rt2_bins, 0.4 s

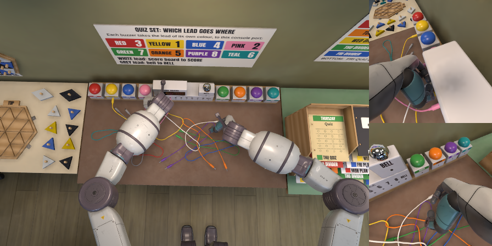R 790 -12 81, -4 53 -85, 57 -68 -45, 10, tips 24 37 133, 26 80 136, 9 54 92. L 927 285 53, 29 -34 -90, 1 -93 36, 0, tips 23 -47 132, 27 -71 136, 9 -56 79. Base. Camera 550 147 1236, 22 0 -98, 3 -100 1

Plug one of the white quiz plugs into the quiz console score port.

0 128 128 128 128 128 128 233 128 128 128 128 128 128 128 128 128 123 129 128 128 128 128 255 128 128 128 128 128 128 128 128 128 128 128 128
